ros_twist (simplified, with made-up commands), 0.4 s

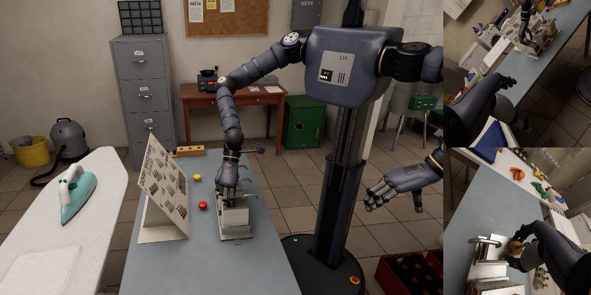R 553 -90 150, 0 -2 -100, 83 55 -1, 39, tips 15 20 124, 24 74 125, 6 74 125, -10 41 65, -21 39 59. L 420 380 327, 0 0 -100, -57 82 0, 96, tips 15 12 123, 21 -106 124, 4 -106 125, -13 -107 122, -28 -104 102. Base. Camera 1128 551 807, -57 -68 -46, -76 65 -2

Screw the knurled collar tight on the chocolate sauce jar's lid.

right_twist: {linear: {x: 0.002, y: -0.002, z: 0.001}, angular: {x: 0.00, y: -0.01, z: 0.99}}
right_gripper: {position: 0.039}
right_thumb: {thumb_x: 0.000, thumb_y: 0.000, thumb_z: 0.000}
right_index: {index_x: 0.000, index_y: 0.000, index_z: 0.000}
right_middle: {middle_x: 0.003, middle_y: 0.000, middle_z: 0.000}
right_ring: {ring_x: 0.000, ring_y: -0.002, ring_z: 0.002}
right_little: {little_x: 0.000, little_y: 0.000, little_z: 0.000}
left_twist: {linear: {x: 0.000, y: 0.000, z: 0.000}, angular: {x: 0.00, y: 0.00, z: 0.00}}
left_gripper: {position: 0.096}
left_thumb: {thumb_x: 0.000, thumb_y: 0.000, thumb_z: 0.000}
left_index: {index_x: 0.000, index_y: 0.000, index_z: 0.000}
left_middle: {middle_x: 0.000, middle_y: 0.000, middle_z: 0.000}
left_ring: {ring_x: 0.000, ring_y: 0.000, ring_z: 0.000}
left_little: {little_x: 0.000, little_y: 0.000, little_z: 0.000}
cmd_vel: {linear: {x: 0.000, y: 0.000}, angular: {z: 0.000}}
